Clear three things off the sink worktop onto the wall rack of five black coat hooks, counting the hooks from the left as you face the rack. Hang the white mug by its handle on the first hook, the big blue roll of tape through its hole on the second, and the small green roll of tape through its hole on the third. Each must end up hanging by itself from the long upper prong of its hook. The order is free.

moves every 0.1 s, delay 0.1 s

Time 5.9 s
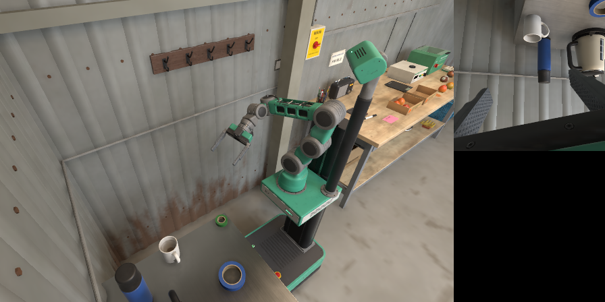C540 R489680454440549436579522443110e597629459

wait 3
R500504492504495503460
R500509483509489506460
R501516472515481510460
R502521464519475513500
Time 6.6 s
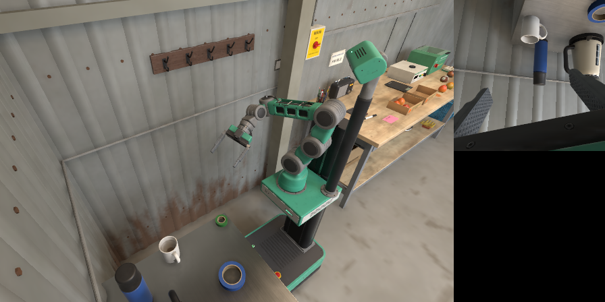C540 R489682451443550435582528450110e597629461

R503525459521471516460
R504527456522469518460
R505529456522467519460
R505529457522467520467
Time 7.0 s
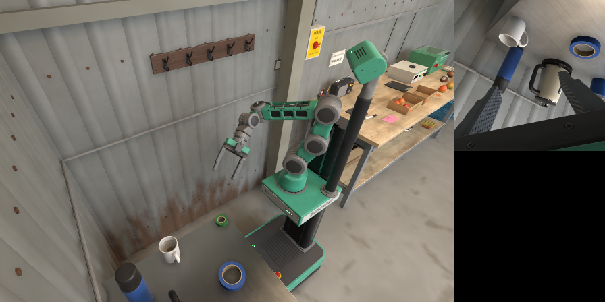C540 R489692435458559431584554495079e597629468

R505530458522467520500
R505531457521467520500
R506533457521467520500
R506534458520467520500
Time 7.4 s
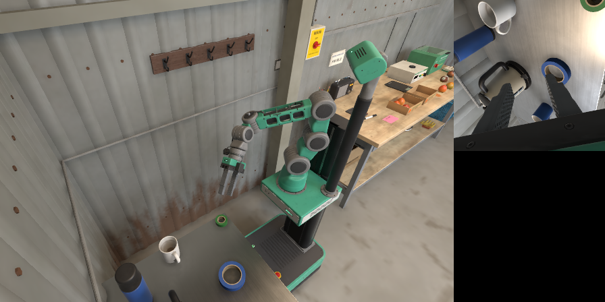C540 R491704417472571435556567549046e592628475

R506534459520466521500
R505536460519466521500
R503537460519467520500
R501539460520466520500
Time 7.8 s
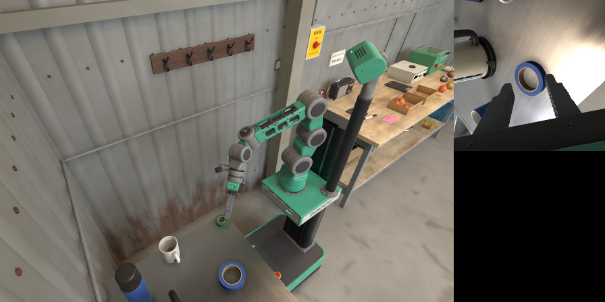C540 R493719400480581445505557582046e581628476

R499540461520466520500
R499541463520466519500
R499540466518468518500
R499538470517472516500
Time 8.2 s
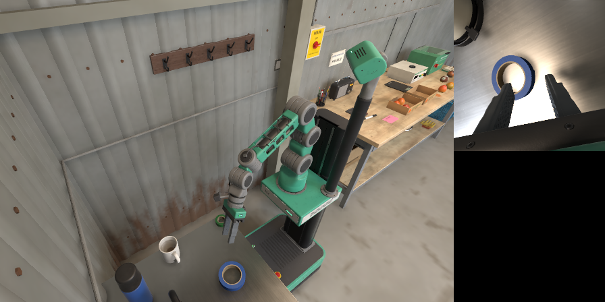C540 R493735384480589460452527584046e568630466

R499528478512479512500
R499518486508487508500
R499508494504493504500
R500503498
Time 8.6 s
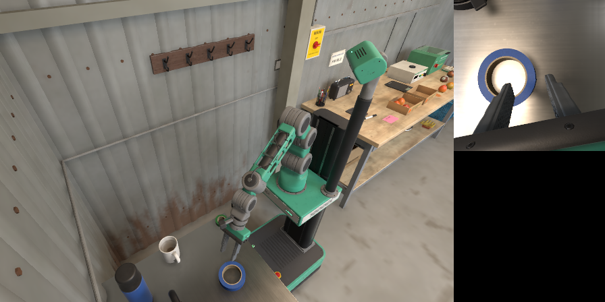C540 R493747375475592470426502567046e561634454

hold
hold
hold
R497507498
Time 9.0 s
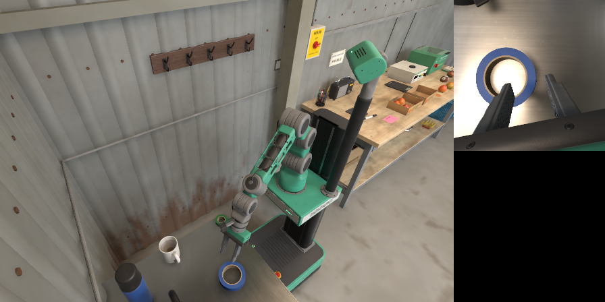C540 R493748374475592471424500565046e561634454

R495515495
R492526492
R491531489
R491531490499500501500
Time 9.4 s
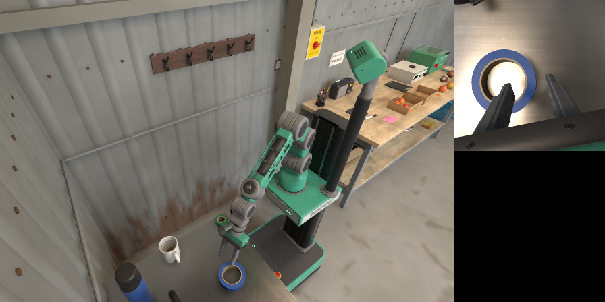C540 R491753372475592471424500565046e558637450

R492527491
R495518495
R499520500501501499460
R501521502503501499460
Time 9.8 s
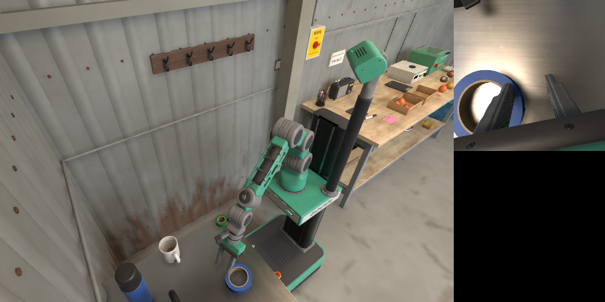C540 R488760368474591468424501565046e553641445

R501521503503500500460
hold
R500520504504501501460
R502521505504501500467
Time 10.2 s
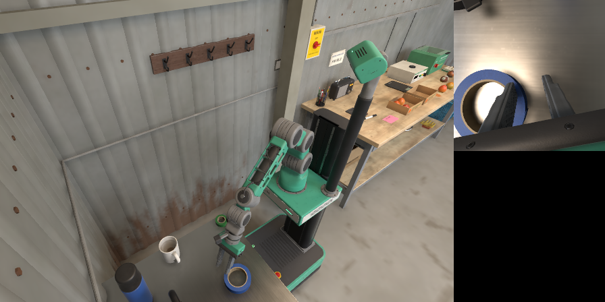C540 R487760367475591467424503565033e552641445

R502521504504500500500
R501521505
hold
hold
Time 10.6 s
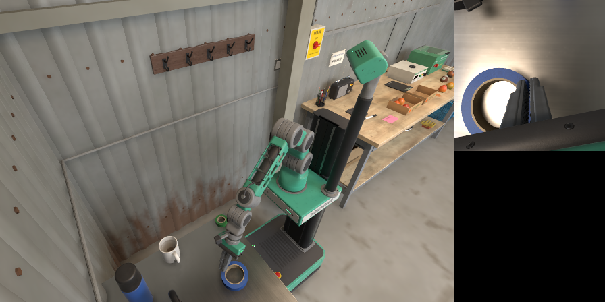C540 R487760367474591468424502565000e553641445

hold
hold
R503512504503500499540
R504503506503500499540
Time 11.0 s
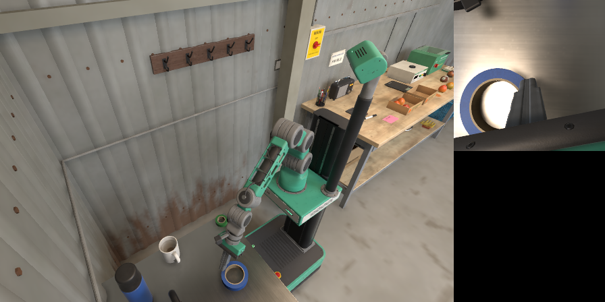C540 R487760367474591468424501565000e553641444

R510491509502500499540
R515479512501499499540
R514476510500499500540
R512485509501499500537
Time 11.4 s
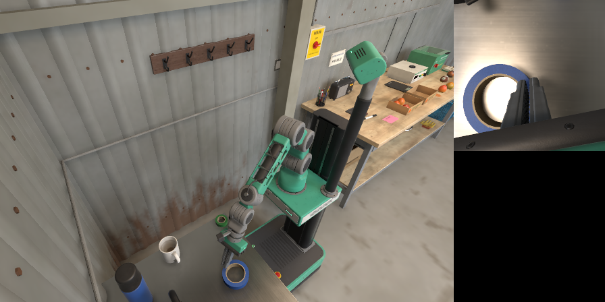C540 R491756370474592470424500565009e557638448

R507495505
R503498501
hold
hold
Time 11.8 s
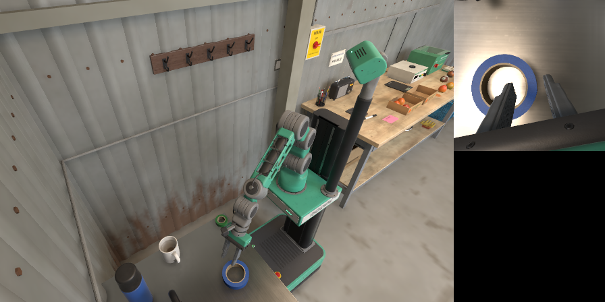C540 R494752373475592470423499564045e560636451

hold
R499510499500500499500
R497520497
R495528495
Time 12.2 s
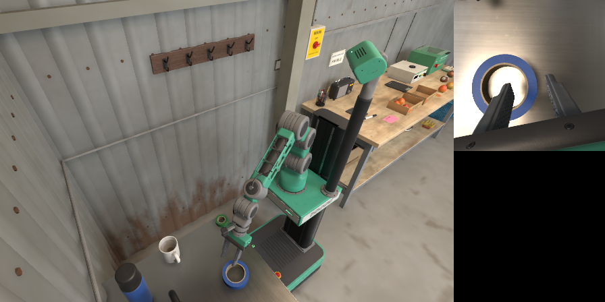C540 R494753372475592470423500564046e559636451

R494528493
R496522495
R497513497
R499506498
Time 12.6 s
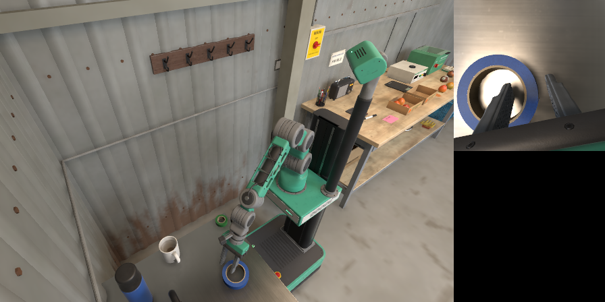C540 R492764370476593471423500564046e554641445

hold
R500500500
R500499500500500500460
R500500500500500500460
